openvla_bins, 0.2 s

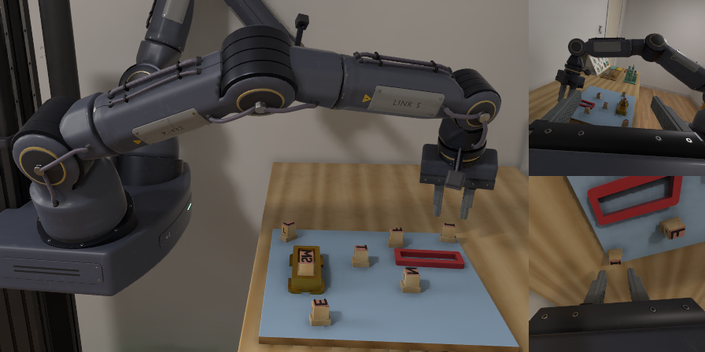R 315 56 933, 11 74 66, -96 -10 27, 32. L 85 -191 1066, 14 40 -91, -99 -2 -16, 110. Base. Camera 1236, 0 -94 -34

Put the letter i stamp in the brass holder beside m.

128 134 130 128 128 128 74 128 128 128 128 128 128 255 128 128 128
